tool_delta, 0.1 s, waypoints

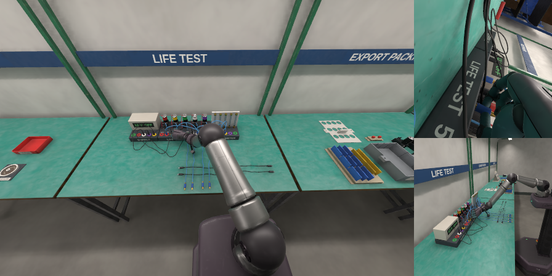R -220 724 724, -24 31 92, -97 -6 -23, 0, tips 14 39 105, 18 60 108, 7 46 62, -10 43 56, -22 42 50. Base. Camera 786, 0 74 67, 100 0 0

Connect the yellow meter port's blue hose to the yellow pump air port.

R517495498501502499500t508524483i506473481m500500499r500500499l501499501
